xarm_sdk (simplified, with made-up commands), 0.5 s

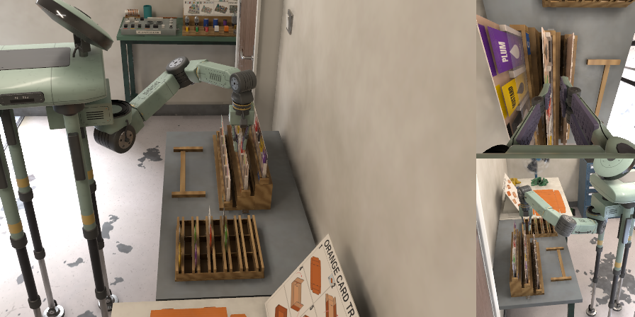R 655 -123 202, 0 0 -100, -98 17 0, 16. Base. Camera 222 -1566 1108, 24 81 -54, 97 -26 4
arm.set_servo_cartesian([654.9, -122.8, 201.7, -179.9, 0.3, -100.0])
arm.set_gripper_position(113)
base.move(0.0, 0.0, 0.0)

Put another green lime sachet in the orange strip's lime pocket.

arm.set_servo_cartesian([605.8, -251.3, 195.0, -179.9, -0.1, -100.0])
